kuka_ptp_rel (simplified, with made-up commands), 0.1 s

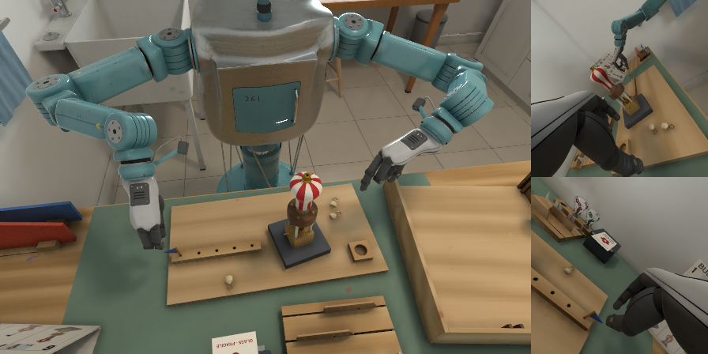R joints 100 64 -76 116 57 -74 56, 591 -288 104, 9 0 -100, 100 -3 9, 5, tips 15 33 124, 16 61 125, 6 44 74. L joints 86 59 -56 104 110 -63 -32, 543 189 134, 9 -24 -97, -33 91 -26, 50, tips 15 -2 125, 15 -91 126, 6 -44 74. Torso joints 159. Base. Camera 942 -124 668, -64 10 -76, 16 99 -1

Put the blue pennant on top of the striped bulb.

R: PTP_REL {A1 -0.13, A2 -0.42, A3 -0.20, A4 -0.14, A5 -0.52, A6 -0.88, A7 1.23}
R: GRIP(4.8)
L: PTP_REL {A1 0.74, A2 0.26, A3 -1.10, A4 0.01, A5 0.44, A6 0.52, A7 -0.23}
L: GRIP(49.8)
